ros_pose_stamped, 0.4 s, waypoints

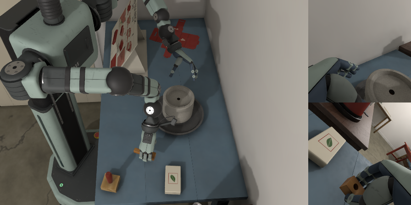R 439 -76 58, 0 0 -100, 22 -98 0, 21, tips 13 21 105, 17 55 105, 3 54 105, -11 53 102. L 424 259 179, 19 -72 -67, -94 -33 9, 81, tips 12 11 103, 17 -89 104, 3 -90 105, -11 -90 102. Base. Camera 731 -614 1167, -28 55 -78, 89 45 0
right_pose: {position: {x: 0.4387, y: -0.0760, z: 0.0584}, orientation: {x: -0.994, y: -0.109, z: 0.001, w: 0.001}}
right_gripper: {position: 0.0211}
right_thumb: {thumb_x: 0.0132, thumb_y: 0.0209, thumb_z: 0.1045}
right_index: {index_x: 0.0170, index_y: 0.0551, index_z: 0.1054}
right_middle: {middle_x: 0.0031, middle_y: 0.0543, middle_z: 0.1051}
right_ring: {ring_x: -0.0110, ring_y: 0.0527, ring_z: 0.1024}
left_pose: {position: {x: 0.4238, y: 0.2595, z: 0.1787}, orientation: {x: 0.754, y: -0.515, z: 0.307, w: 0.267}}
left_gripper: {position: 0.0806}
left_thumb: {thumb_x: 0.0125, thumb_y: 0.0110, thumb_z: 0.1030}
left_index: {index_x: 0.0172, index_y: -0.0892, index_z: 0.1042}
left_middle: {middle_x: 0.0032, middle_y: -0.0899, middle_z: 0.1049}
left_ring: {ring_x: -0.0106, ring_y: -0.0904, ring_z: 0.1017}
base: {forward: 0.0000, left: 0.0000, turn_left: 0.000}

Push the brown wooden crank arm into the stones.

right_pose: {position: {x: 0.4609, y: -0.0266, z: 0.1174}, orientation: {x: -0.964, y: -0.264, z: 0.002, w: 0.000}}
right_gripper: {position: 0.0067}
right_thumb: {thumb_x: 0.0113, thumb_y: 0.0369, thumb_z: 0.0995}
right_index: {index_x: 0.0168, index_y: 0.0460, index_z: 0.1030}
right_middle: {middle_x: 0.0034, middle_y: 0.0504, middle_z: 0.1038}
right_ring: {ring_x: -0.0104, ring_y: 0.0499, ring_z: 0.1016}
left_pose: {position: {x: 0.4237, y: 0.2598, z: 0.1786}, orientation: {x: 0.754, y: -0.515, z: 0.308, w: 0.267}}
left_thumb: {thumb_x: 0.0120, thumb_y: 0.0113, thumb_z: 0.1033}
left_index: {index_x: 0.0172, index_y: -0.0893, index_z: 0.1042}
left_middle: {middle_x: 0.0028, middle_y: -0.0896, middle_z: 0.1047}
left_ring: {ring_x: -0.0105, ring_y: -0.0904, ring_z: 0.1017}
base: {forward: 0.0002, left: 0.0000, turn_left: 0.000}
